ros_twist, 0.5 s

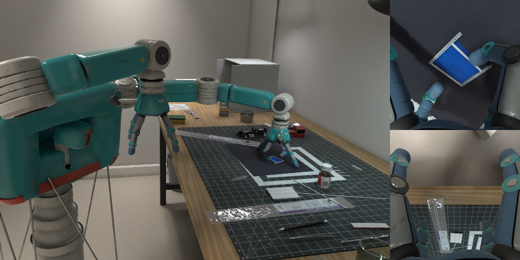R 417 29 949, 0 0 -100, 0 100 0, 126, tips 0 -73 123, 72 0 123, 0 72 123, -72 0 123. L 565 555 763, -1 0 -100, -38 -93 0, 48, tips 0 31 111, 96 0 109, 0 -31 111, -94 0 111. Camera 923 -551 1228, -52 80 -31, 83 55 3

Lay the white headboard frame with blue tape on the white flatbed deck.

right_twist: {linear: {x: 0.000, y: 0.000, z: 0.000}, angular: {x: 0.00, y: 0.00, z: 0.00}}
right_gripper: {position: 0.126}
right_thumb: {thumb_x: 0.000, thumb_y: 0.000, thumb_z: 0.000}
right_index: {index_x: 0.000, index_y: 0.000, index_z: 0.000}
right_middle: {middle_x: 0.000, middle_y: 0.000, middle_z: 0.000}
right_ring: {ring_x: 0.000, ring_y: 0.000, ring_z: 0.000}
left_twist: {linear: {x: 0.000, y: 0.000, z: 0.000}, angular: {x: 0.00, y: 0.00, z: 0.00}}
left_gripper: {position: 0.038}
left_thumb: {thumb_x: 0.000, thumb_y: -0.013, thumb_z: 0.001}
left_index: {index_x: -0.002, index_y: 0.000, index_z: 0.003}
left_middle: {middle_x: 0.000, middle_y: 0.011, middle_z: 0.000}
left_ring: {ring_x: 0.002, ring_y: 0.000, ring_z: 0.002}
